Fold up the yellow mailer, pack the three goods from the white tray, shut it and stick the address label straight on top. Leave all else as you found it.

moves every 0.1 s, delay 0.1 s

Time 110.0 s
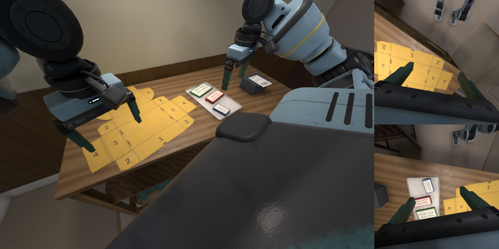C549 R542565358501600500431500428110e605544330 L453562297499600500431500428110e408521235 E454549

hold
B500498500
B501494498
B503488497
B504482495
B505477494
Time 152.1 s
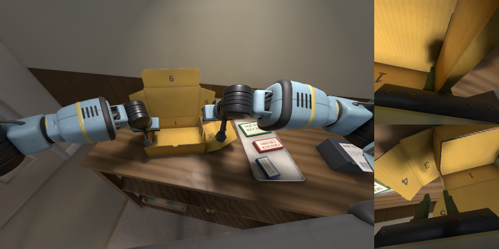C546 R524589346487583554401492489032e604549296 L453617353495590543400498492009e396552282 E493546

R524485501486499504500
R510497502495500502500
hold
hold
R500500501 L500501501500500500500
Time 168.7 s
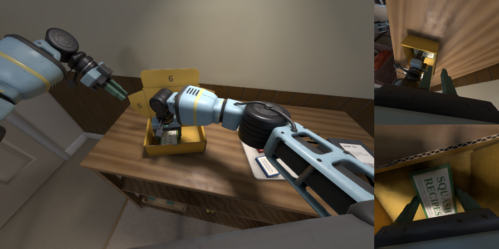C546 R477620341500600500400500491093e544557305 L434570359557582502491504599023e396540282 E493546

hold
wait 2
R500489500
R501475500
R502460498
R506452496500502500500
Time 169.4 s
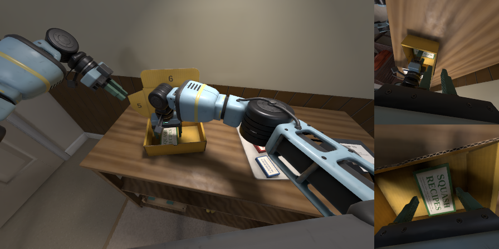C546 R478612341500600500400500491093e545554305 L434570359557582502491504599023e396540282 E493546

R521456496500507500500e526477505
R537468495500513500500e539481506
R548484495500517500500
R554496495499520500497
R556501496499521500500
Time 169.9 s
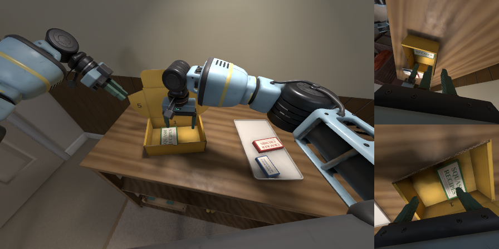C546 R495595338500600501401500512091e562545308 L434570359557582502491504599023e396540282 E493546

R556503496499520500496e552502492
R556503495499520500500e552500488
R556502495500521500496
R555503496500521500500
R555503496499521500496
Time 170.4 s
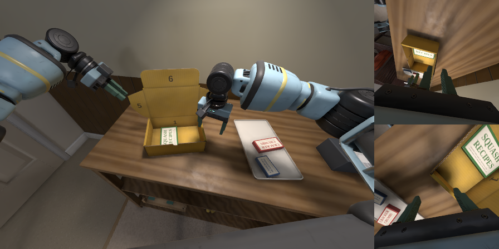C546 R525596336500600500413499549082e591546302 L434570359557582502491504599023e396540282 E493546

R556502496499521500500
R556502496500520500497e541498474
R555503496500520500500e540497471
R555502495500520500496e536498470
R555504495499520500500
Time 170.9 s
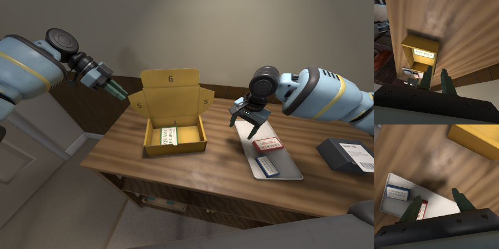C546 R556598333499600500439499579071e615547288 L434570359557582502491504599023e396540282 E493546

R555506496500521500500
R553512496500521500500
R549518496500521500500
R538519498500517500500
R525517499500511500500
